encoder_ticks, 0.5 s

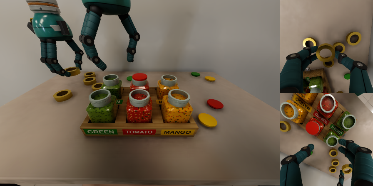R joints 110 27 -86 84 104 -80 -51, 436 59 131, 0 1 -100, -62 78 0, 64, tips 0 -41 146, 12 40 147, -12 40 147. L joints 96 62 -91 90 -79 75 29, 510 237 78, 0 0 -100, 96 -28 0, 39, tips 0 28 145, 12 -28 146, -12 -28 146. Torso joints 482. Base. Head 0 35. Camera 196 0 194, 82 0 -57, 0 -100 0
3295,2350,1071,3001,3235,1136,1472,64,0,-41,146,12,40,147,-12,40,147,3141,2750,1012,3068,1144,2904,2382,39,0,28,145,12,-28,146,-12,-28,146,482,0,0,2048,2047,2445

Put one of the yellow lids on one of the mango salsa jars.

3247,2516,1049,3057,3228,1143,1351,65,0,-42,146,12,40,147,-12,41,147,3244,2625,988,3115,1185,2907,3080,24,0,-4,130,12,-1,137,-12,-1,137,482,0,0,2048,2047,2444
